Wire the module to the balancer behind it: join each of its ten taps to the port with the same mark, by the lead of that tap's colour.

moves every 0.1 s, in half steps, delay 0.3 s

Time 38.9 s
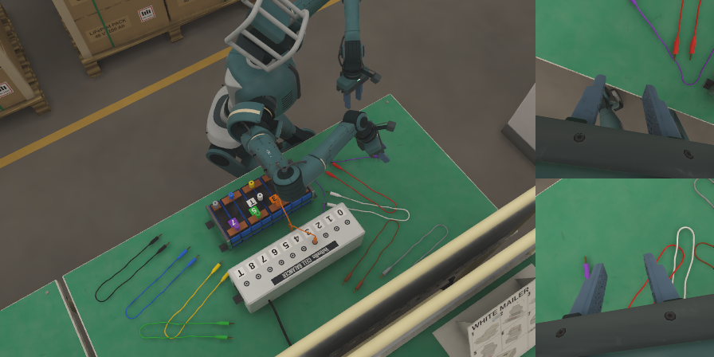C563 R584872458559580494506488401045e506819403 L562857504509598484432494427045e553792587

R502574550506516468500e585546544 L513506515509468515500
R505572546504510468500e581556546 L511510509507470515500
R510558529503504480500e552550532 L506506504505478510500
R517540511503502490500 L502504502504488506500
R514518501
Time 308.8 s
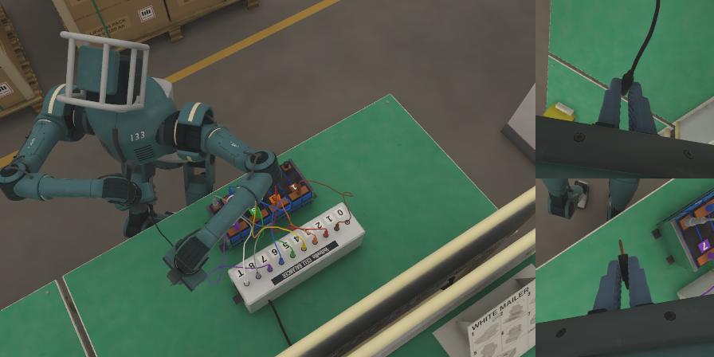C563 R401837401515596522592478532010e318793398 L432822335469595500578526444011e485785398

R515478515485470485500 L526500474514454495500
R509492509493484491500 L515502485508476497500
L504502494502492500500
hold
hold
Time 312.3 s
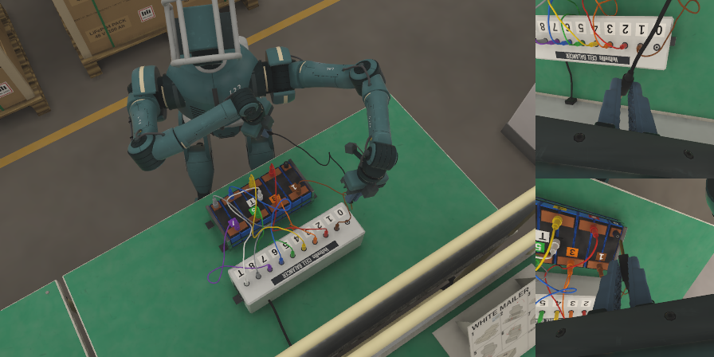C563 R488826452523596518541474587010e407792415 L547819391475597493591526533011e560782467

hold
hold
hold
hold
R510512499491490491500 L512516505514484499500
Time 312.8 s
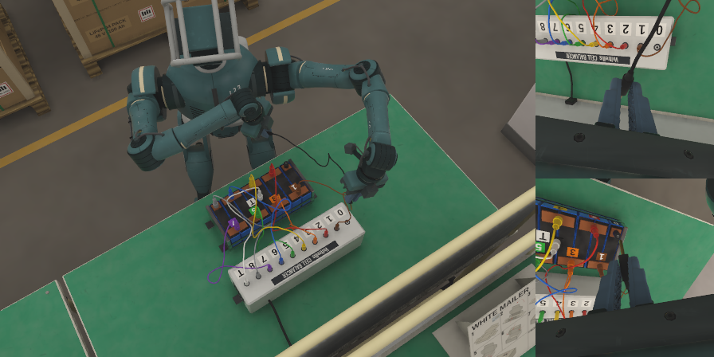C563 R487826452523596518541474587010e407792415 L547819390475597493591526533011e560782467

R522526498479480482500 L523536512530466500500
R530538500474474474500 L531554514542454505500
R538544503472472468500 L535564515545446511500
R542548503473474464500 L535572513541438517500e508554471
R542550503475478464500 L531578508531434520500
R532540506480478468500 L526572502519436519500
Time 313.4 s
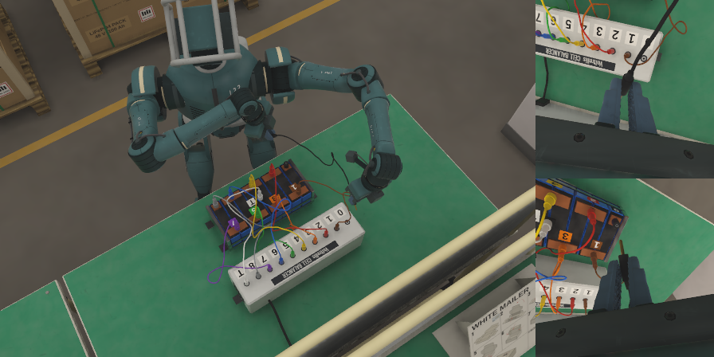C563 R493832452536593508523483596010e407795414 L552827393472596509577517561011e558787460

R520536505486480477500 L516564497511442515500
R510560501491486491500 L506578502515464513500e520550503
R504590498494490502500 L497598508521488512500e502562478
R502598496 L489598509515500509500e500552478
R498586498498498502500 L479578509508502505500
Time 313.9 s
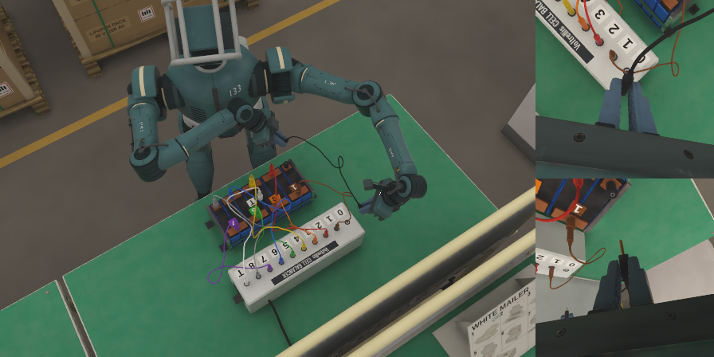C563 R501844454559581501500498600010e406804411 L559847394450586508529508595011e564801461

R496550502 L467544510
L463516509
R500500500 L475500506
hold
L500500500
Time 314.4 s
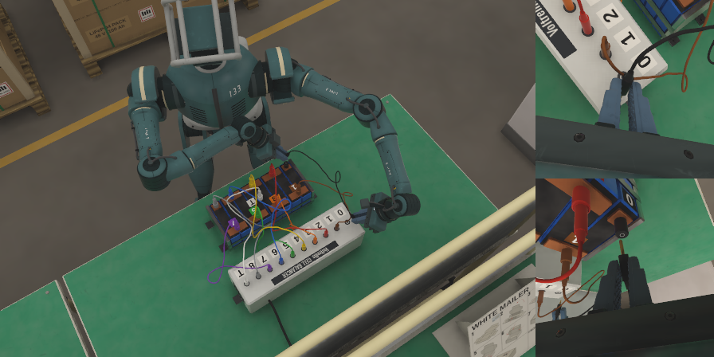C563 R501864454557582502497500600010e407812410 L553867397445582516528500596011e565808460

hold
hold
hold
hold
hold
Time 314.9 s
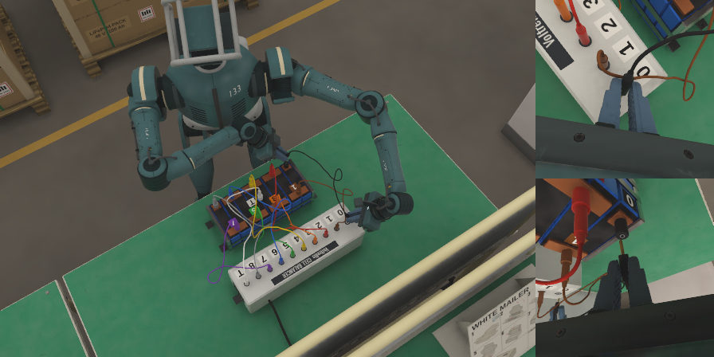C563 R501864454557582502497500600010e407812410 L551867397445582516528500596011e566808461

R500502500501502490500 L500500500501494512500
R500504500499504482500 L500500500502486522500
R500504498500506478500 L500500498504482526500
R502504500500506476500 L498500500504484526500
R500504500500506478500 L498500500504484526500
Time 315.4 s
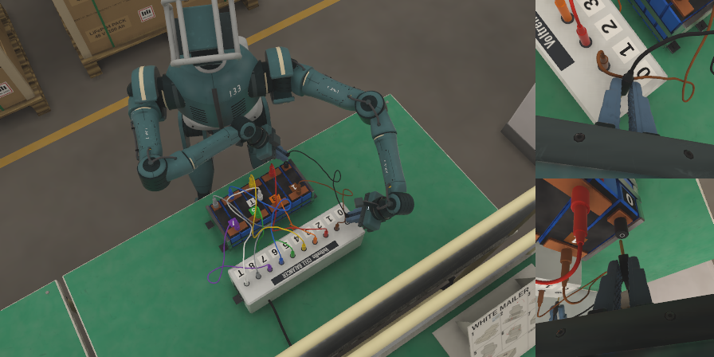C563 R501864454561579501498500600010e405815409 L551867397440579515525501597011e566810461

R500504502500506478500 L500500500504484526500
R500504502500506478500 L500502502502484526500
R500506502500504478500 L500502502502484526500
R500506500500504478500 L500502500504484524500
R500506500500506478500 L500502500504484524500
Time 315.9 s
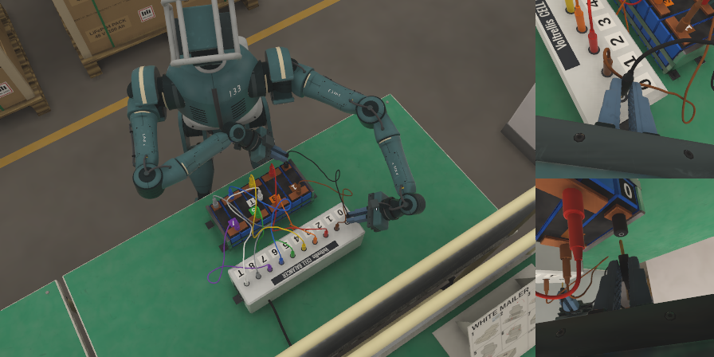C563 R501865454576564497504500600010e400826408 L551867397421561506509501600011e568817462

R500504502499504486500
L500500502500496504500
L500500500
hold
hold
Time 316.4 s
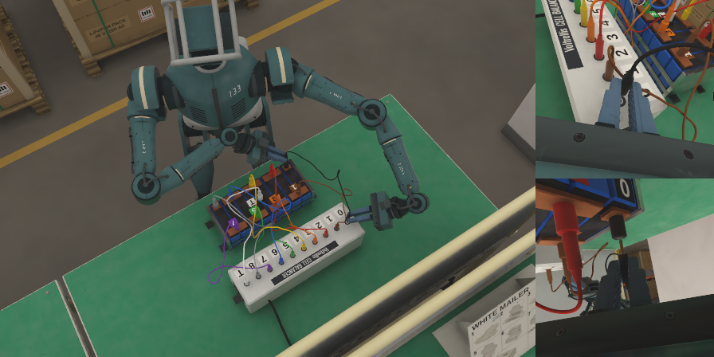C563 R501866454586551494507500600010e395837410 L551867397411545497497500600011e569822464

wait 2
R500498498 L500502500
R500500498 L500504502
R500504498 L500506502
R498506498 L500508500
R498508500 L500510500
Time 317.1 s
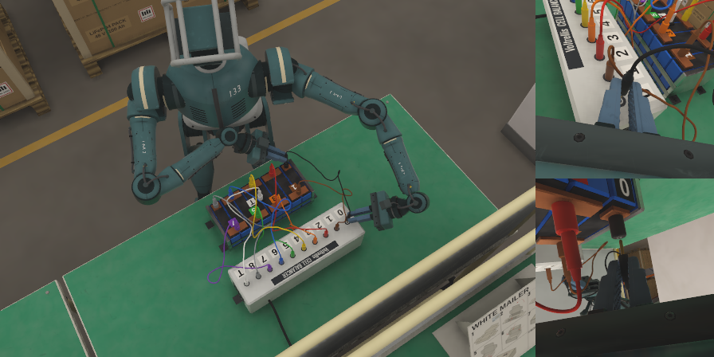C563 R501866454586551494507500600010e395837410 L551868397411545497496500600011e569822464

R500510500 L500510500
L500510500
hold
hold
L498502500
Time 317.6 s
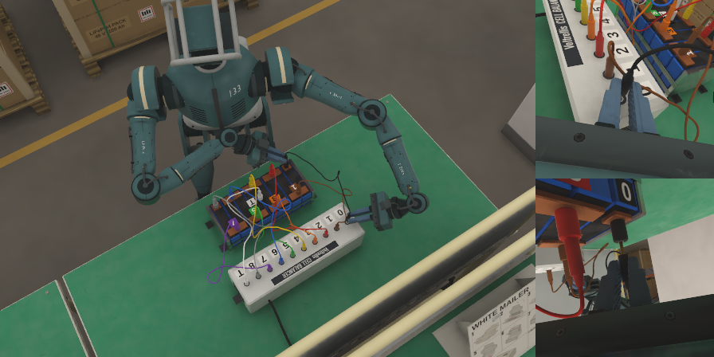C563 R501868454586551494507500600010e395839410 L551869397411545496496500600011e569823464

hold
hold
hold
R500508498 L498510500
R500516498 L498518500
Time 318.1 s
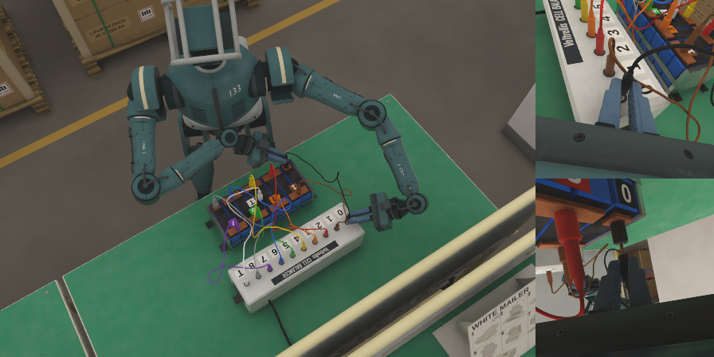C563 R501868454586551494507499600010e395839410 L551870397411545497496500600011e569823464

R500522498 L498524500
R500526498 L500528500
R500526498 L500528500
R500530498 L500534500
R500530496 L500534500
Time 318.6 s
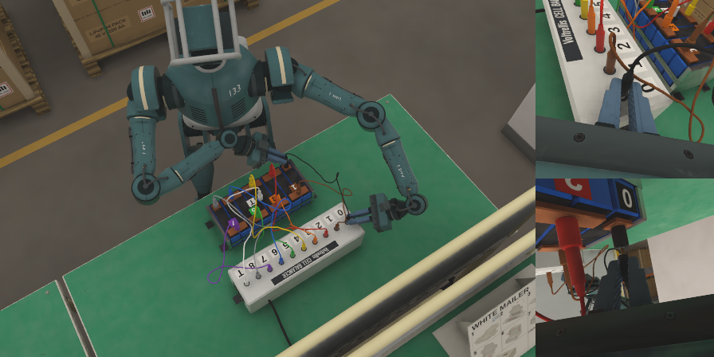C563 R501870454587550494507500600010e394841411 L551872397411545496496501600011e568825463

R500528496
hold
hold
hold
hold
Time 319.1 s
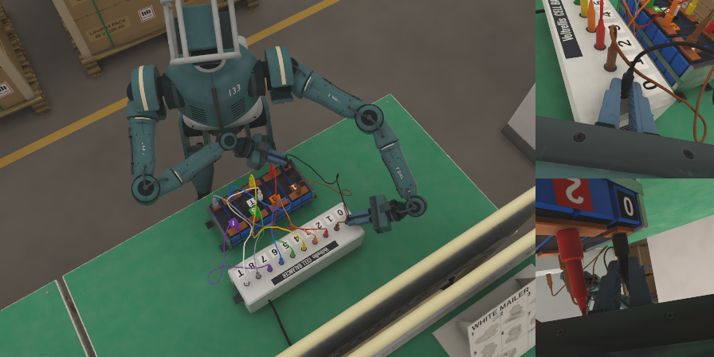C563 R501872454588548494507500600011e393843411 L551873397410543496496501600011e567826462

R500512496 L500514500
R500504496 L500506500
R500500496 L500502500
R500496496 L500498500
hold
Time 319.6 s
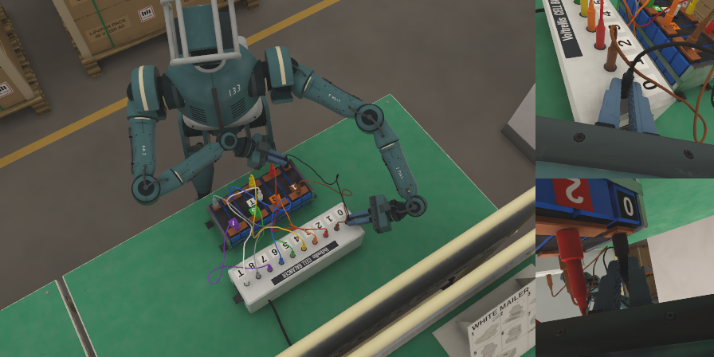C563 R501872454587549494507499600011e394842411 L551873397410544496496501600011e568826462

hold
R500496496498500500510 L500498500500500500510
R500496496498500500509
hold
L500500500
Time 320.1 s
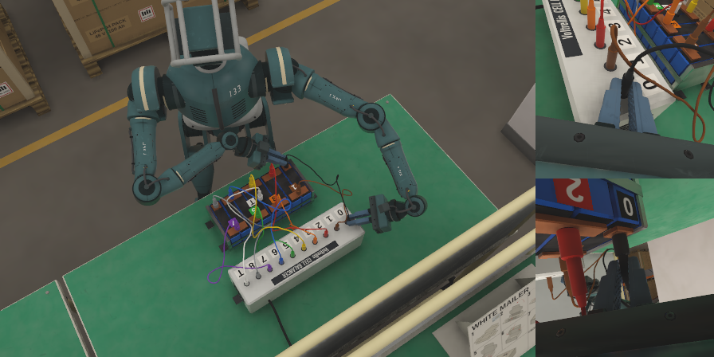C563 R501872454586551495507499600012e395841410 L551873397411545497496500600013e568825463

R486492503 L510494501
R462476505 L528484502
R442460504502500506500 L540466505501498492500
R430450501501498520500 L545448511502494476500
R424442501500496532525 L545432521502488466524e532424558
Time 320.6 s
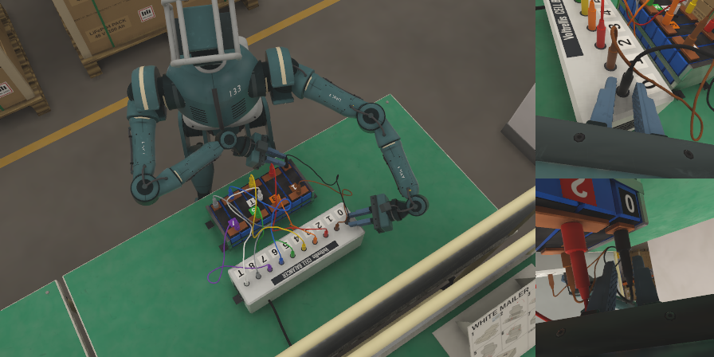C563 R497869454586551494507500600020e391839410 L554871397411545497496500600021e567825462

R424432499501494536500 L540422531503486464500
R426428497501492536500 L533418536505488464500
R432424493502490534500 L527420540504490466500
R440426492502492534500 L523426542504490466500
R448430492502494534500 L519432543506490466500
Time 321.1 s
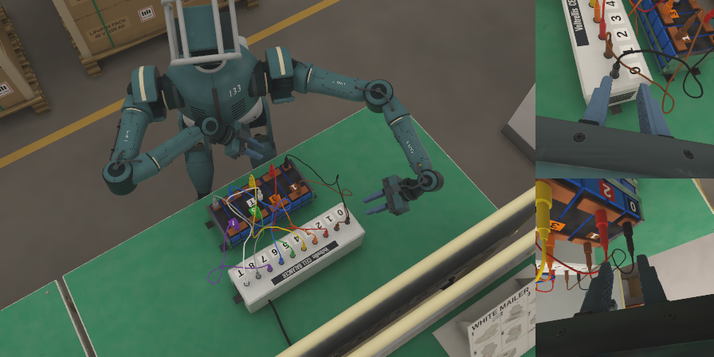C563 R477853453569572497503501600038e379807409 L565853404428569490486500599039e574809477

R458442495502494530500 L513442537506494472500
R470460496502496522500 L510460525503498480500
R482476497501498512500 L505478514503500488500
R494490500500500504500 L502492506
hold
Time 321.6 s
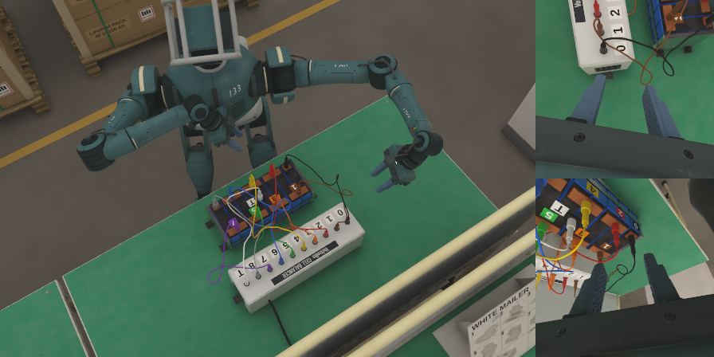C563 R464836451547588501497500600045e372790415 L569836414450586489479500598045e576803491

hold
hold
hold
hold
hold
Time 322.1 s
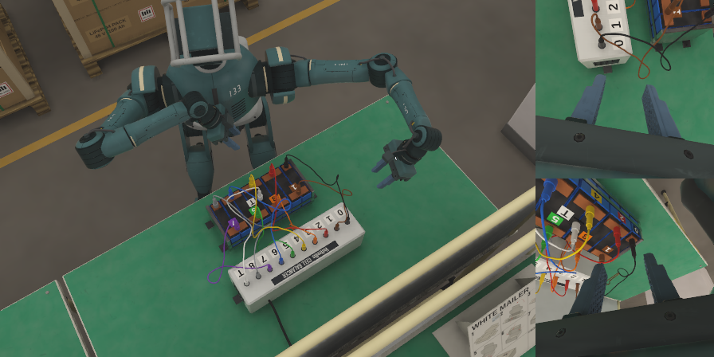C563 R464835451546589501497500600045e372789416 L570835415451587490479500598045e576802491

hold
hold
hold
hold
hold
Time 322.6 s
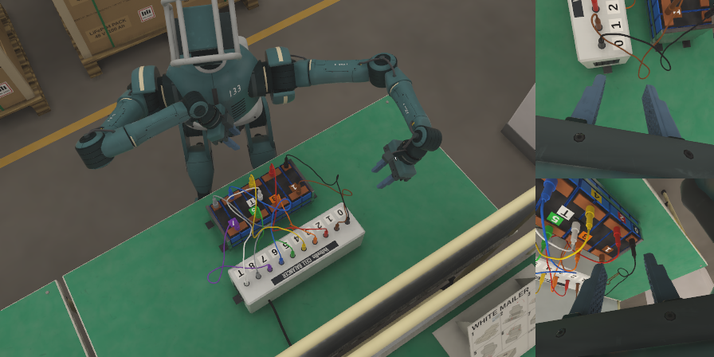C563 R464835451546589501497500600045e372789416 L569835415451587490480500598045e576802491

hold
hold
hold
hold
hold
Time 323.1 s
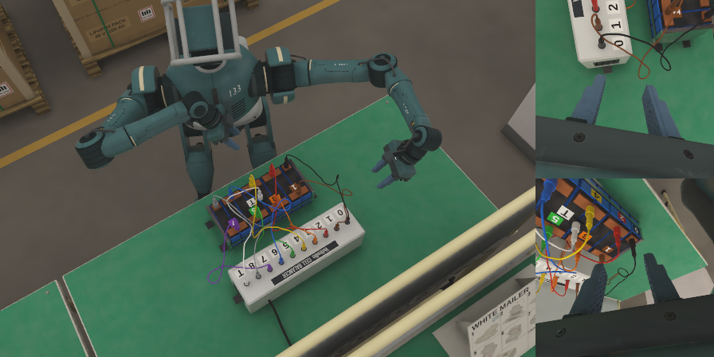C563 R464835451546589501497500600045e372789416 L569835415451587490480500598045e576802491

done
